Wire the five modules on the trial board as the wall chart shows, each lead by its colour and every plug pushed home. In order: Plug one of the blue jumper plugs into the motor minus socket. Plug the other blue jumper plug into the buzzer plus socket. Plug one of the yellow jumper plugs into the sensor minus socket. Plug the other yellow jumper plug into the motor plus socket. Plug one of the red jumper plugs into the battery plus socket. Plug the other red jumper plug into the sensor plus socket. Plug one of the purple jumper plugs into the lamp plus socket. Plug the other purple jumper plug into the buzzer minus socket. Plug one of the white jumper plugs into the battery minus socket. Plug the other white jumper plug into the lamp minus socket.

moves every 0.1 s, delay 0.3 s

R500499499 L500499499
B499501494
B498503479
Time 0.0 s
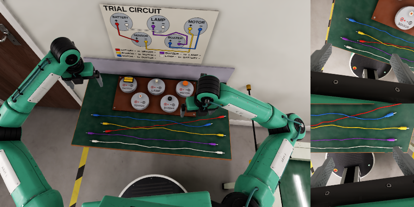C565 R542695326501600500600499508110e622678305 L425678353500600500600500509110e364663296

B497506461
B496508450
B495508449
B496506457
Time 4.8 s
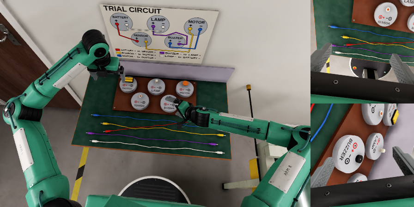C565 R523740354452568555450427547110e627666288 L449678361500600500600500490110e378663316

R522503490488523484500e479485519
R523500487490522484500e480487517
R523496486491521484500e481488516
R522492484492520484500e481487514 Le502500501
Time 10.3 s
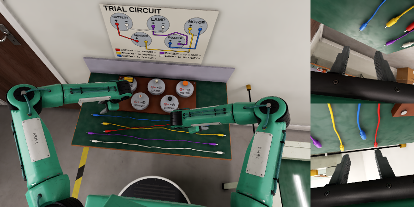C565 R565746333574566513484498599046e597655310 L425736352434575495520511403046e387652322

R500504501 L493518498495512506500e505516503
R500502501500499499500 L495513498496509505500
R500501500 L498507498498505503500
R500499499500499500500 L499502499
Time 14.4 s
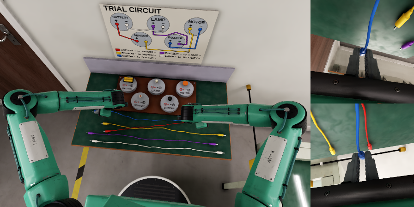C565 R571741339561578514491488599011e612648300 L419740353439579505503509400011e377652316

R493471515506510515500 L532473503505493485500
R491479519506509515500 L539480505505493485500
R490486521506509515500 L544487505505493485500
R489488523506509516500 L546489505506494485500
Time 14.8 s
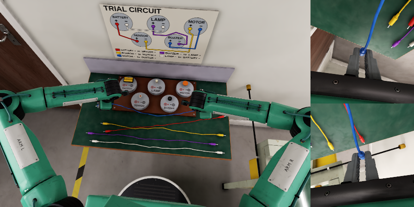C565 R569725344544588515509479597011e620642293 L429724354457590507514515402011e373645313

R489489523506509516500 L547489505506494484500e512501508
R489489523506509515500 L548489505506493484500e514501509
R488490523506509515500 L548490505506493485500e516503510
R488494524506509516500 L550494505505494485500e517508511
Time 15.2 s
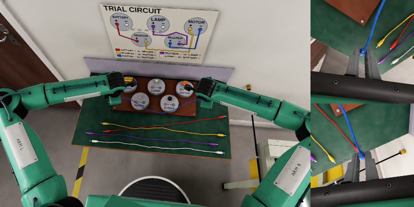C565 R565719354525595517528476593011e623643291 L447719356476597511527518405011e377646315

R488498525506509516500 L552498506505494484500e520510512
R487501526507509515500 L554502506506494484500e521511512
R486503527507509515500 L555504506506494485500e525512513
R486503527506509515500 L555504506506493485500
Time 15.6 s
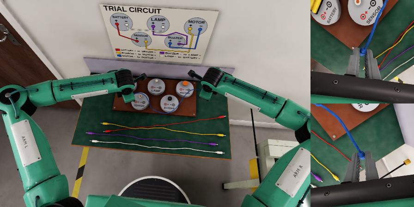C565 R560716365506597523545476586011e624647291 L469715359497598517541517410011e385648320

R487504527506509516500 L555504506506493484500
R486505526507509516500e496516505 L554506506506494484500
R488509523507509515500e497516504 L548510505506494485500
R490515519506509514500 L540515504506494486500
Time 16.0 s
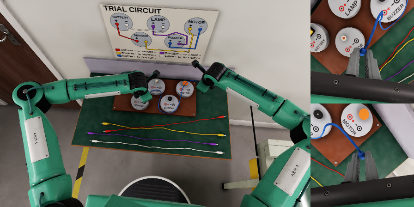C565 R554717377489594532561481577011e623653292 L492717362516595526553514416011e396653325

R493525512506508514500 L525525502506494486500
R495532506506508513500 L513533500506495487500
R497537501505507512500 L503537499505495488500
R498535499504506511500e503525494 L499535499504496489500e489535492
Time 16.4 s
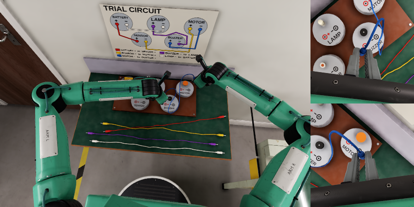C565 R550723386475587543574489566011e623661292 L511722364533588535562508422011e403663328

R500527498503505508500 L498528499503497491500e492527493
R500517498502503505500 L499518499502498495500
R499508498 L499508498501499498500
R499502499501501501500 L499503499501499499500
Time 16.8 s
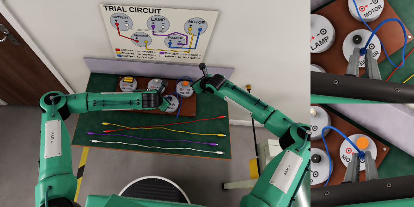C565 R549738387465579551582499558011e625671289 L513737365544579543568501427011e399677325

hold
hold
hold
hold
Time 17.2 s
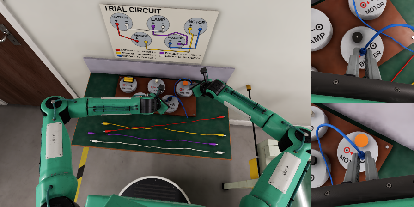C565 R549741387464576553583501556011e625673289 L513741365546577545570500428011e398680324

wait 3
R498499498 L499499499
R497499497 L497499500
R496500497 L495500501
R498501498 L496501501
R499503499 L499502500
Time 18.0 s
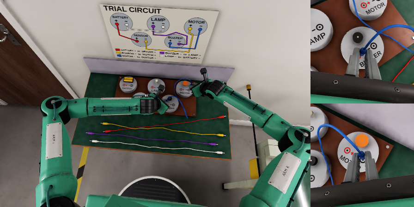C565 R549741387464577553583500556011e625673289 L513741365546577545570500428011e398680324

R500504500 L500503499
R500504499 L499504499
R499504499 L498504499
R499504499 L498504499
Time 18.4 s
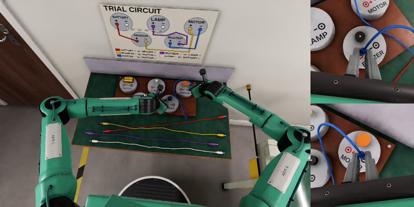C565 R548743387464577553583501556011e625674289 L512742365546577545570500428011e398680323

R499504499 L499504499
R499505498 L500504499
R499505498 L500503499
R499505499 L500503499
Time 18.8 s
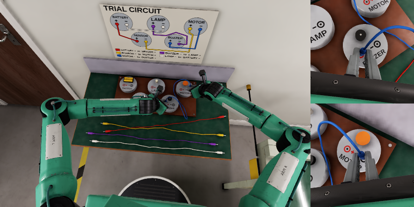C565 R548745387464577553583500556011e624675289 L511744365546577545570500428011e397681323

R500504499 L499504499
R500505499 L500505499
R500505499 L500505499
R499507499 L500506499
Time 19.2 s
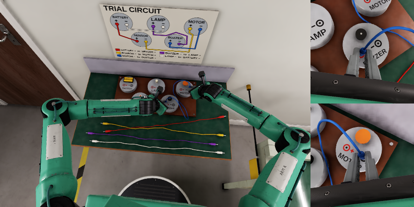C565 R548747387464576553583500556011e624677289 L511746365546576545570500428011e398683323

R499507499 L500506499
R499507499 L500507499
R499508499 L500508499
R499510499 L500510499
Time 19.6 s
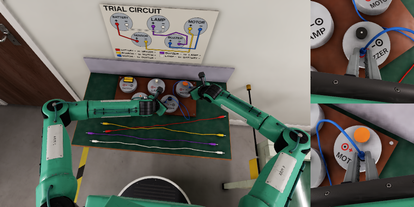C565 R548749387464576554583500556011e623678289 L511747365546576546570500428011e398684323

R499511499 L500511499
R499511499 L500509499
L500509499
hold
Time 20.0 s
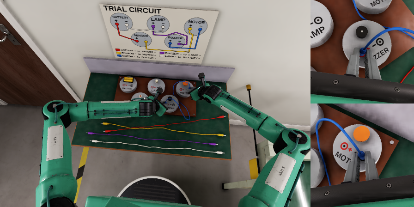C565 R548751387464576554583500556011e623679289 L511748365547576546570500428011e398685322

hold
R499504498 L500503499
R499499498 L500499499e502493503
R499498498 L500498498
L500497498
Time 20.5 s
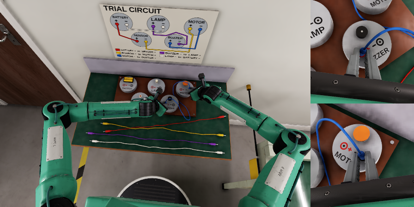C565 R548751387464575555583500556011e623679289 L511748365547575546570500428011e398685322

hold
hold
hold
L499499499
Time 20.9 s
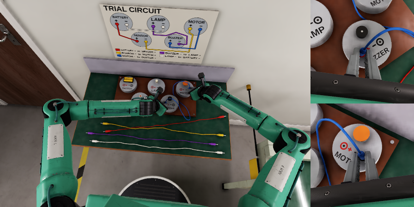C565 R548751387464576553583500556011e623679289 L512748365546577545570500428011e398684323

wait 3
R499498498500500500515 L499499499500500500514
R499498498500500500513 L499499499500500500513
hold
L500499499
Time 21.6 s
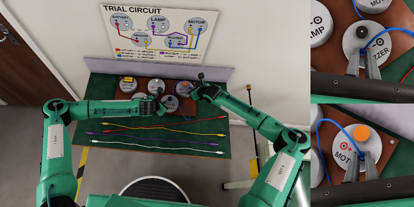C565 R548751387464576554583500556014e623679289 L512748365546577545570500428023e398683323

L500499499
R501495497 L498495497
R504490493 L495490494
R507482489499499498500 L490482491499501502500
R508475485497497495500 L486475490498503506500
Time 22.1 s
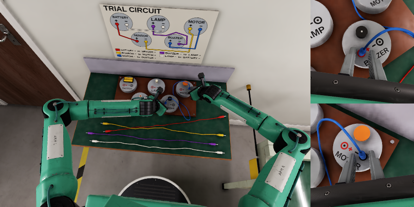C565 R548750386464577553583500556024e624678289 L512748365546577545570500428024e398683323

R508468484495495491500 L484469490497505510500
R507466484493494488522 L483468491496506513522
R507466484491493486500 L482469493495507515500e503459506
R507468484490493485500 L481471494494507516500
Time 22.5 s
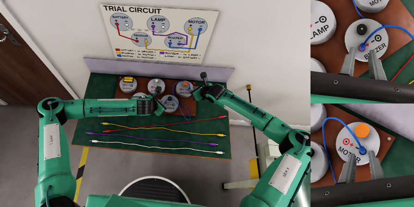C565 R551742382466580550582498558024e628672286 L507740362543580542568502426024e394674323

R508476481491493485500e495474507 L477477492494507517500
R510485477491493485500e495478506 L473486490494507517500e502484502
R511493473491493484500e496484505 L470493489494508517500e499482499
R512499472491493484500e496488504 L467499489494508517500e500481499
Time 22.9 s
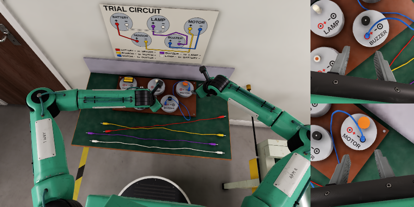C565 R554729375479590537574490566046e627660288 L500727359528590533559511420046e394659325

R513502471490492485500e495488504 L465501489494507517500
R514501471490493485500e495489504 L465502488494507517500
R514501470491493484500 L465501488494507517500
R514501471491493484500 L466500488494507517500
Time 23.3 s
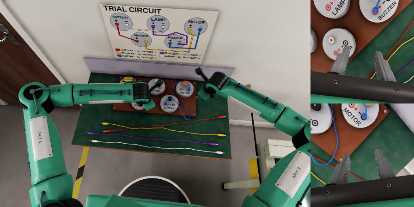C565 R560727364497597524564484575046e627653288 L487725355508597523546517413046e393652324

R514501471491493485500 L466501488494508517500
R513501471491493485500 L465501488494508517500
R513502471491493485500 L466502488495507517500e501491500
R513503472490493484500 L467502489495507517500e504492501
